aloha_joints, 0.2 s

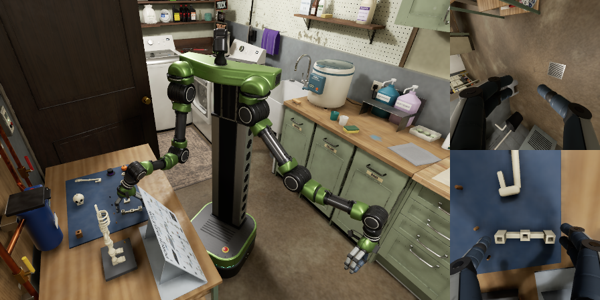R joints -4 6 107 -23 -81 -145, 544 -231 42, -2 0 -100, -83 56 2, 114, tips 0 -66 146, 12 65 147, -12 64 147. L joints 76 45 54 0 -90 -103, 329 834 102, 60 -17 -78, -65 46 -60, 40, tips 0 29 146, 12 -28 147, -12 -28 147. Torso joints 576. Base. Camera 1125 692 1069, -71 -43 -55, -52 85 2
[1.319, 0.790, 0.949, 0.003, -1.565, -1.797, 0.32, 0.000, 0.029, 0.146, 0.012, -0.028, 0.147, -0.012, -0.028, 0.147, -0.066, 0.108, 1.862, -0.404, -1.413, -2.538, 0.90, 0.000, -0.066, 0.146, 0.012, 0.065, 0.147, -0.012, 0.064, 0.147, 0.576, 0.000, 0.000, 0.000]

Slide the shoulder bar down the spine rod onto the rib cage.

[1.319, 0.790, 0.949, 0.003, -1.565, -1.797, 0.32, 0.000, 0.028, 0.146, 0.012, -0.028, 0.147, -0.012, -0.027, 0.147, -0.067, 0.099, 1.838, -0.408, -1.383, -2.522, 0.73, 0.000, -0.055, 0.146, 0.012, 0.054, 0.147, -0.012, 0.053, 0.147, 0.576, 0.000, 0.000, 0.000]
